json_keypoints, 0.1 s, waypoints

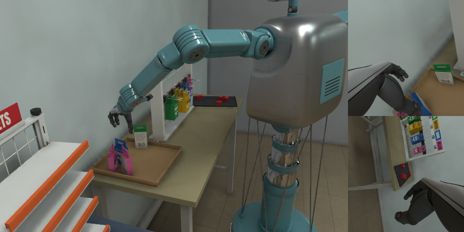R 358 -438 152, 44 -28 -85, 59 80 4, 24, tips 15 20 124, 15 74 126, 6 43 74. L 363 648 180, 14 -15 -98, -97 -21 -11, 72, tips 15 -3 125, 24 -90 125, 6 -90 125. Base. Camera -626 1159 703, 72 -57 -40, -63 -78 -4
{"right": {"points": [305.5, -404.2, 254.2, 344.8, -456.1, 151.0, 371.1, -420.6, 152.6], "thumb": [15.2, 19.5, 124.5], "index": [15.1, 74.1, 125.6], "middle": [6.1, 43.4, 74.2]}, "left": {"points": [346.9, 665.8, 297.5, 318.9, 638.8, 175.1, 408.0, 657.9, 184.8], "thumb": [15.0, -3.5, 124.6], "index": [24.0, -90.1, 125.3], "middle": [6.0, -90.2, 125.2]}, "base": [0.0, 0.0, 0.000]}

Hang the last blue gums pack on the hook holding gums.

{"right": {"points": [305.4, -403.4, 253.9, 344.5, -456.3, 151.1, 371.3, -420.3, 152.6], "thumb": [15.7, 19.1, 124.4], "index": [15.1, 74.2, 125.6], "middle": [6.0, 43.3, 74.2]}, "left": {"points": [359.0, 682.2, 273.1, 330.1, 650.5, 152.0, 417.0, 680.9, 158.4], "thumb": [15.1, -3.9, 124.6], "index": [24.3, -89.4, 125.2], "middle": [6.9, -89.6, 125.2]}, "base": [0.0, -0.1, 0.000]}
